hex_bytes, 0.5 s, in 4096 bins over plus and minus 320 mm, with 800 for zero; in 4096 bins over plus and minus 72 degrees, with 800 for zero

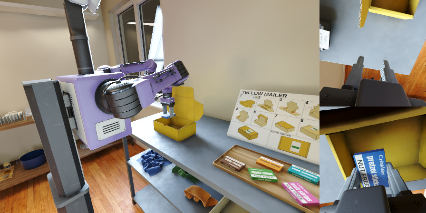R 32 350 1004, 0 100 -1, 64 -1 -77, 55. L -60 223 1192, 4 100 -4, -77 0 -64, 38. Base. Camera 469, -2 27 96, 100 8 0

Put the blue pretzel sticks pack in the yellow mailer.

8037FD80080080080071380080080080080080099C800800800
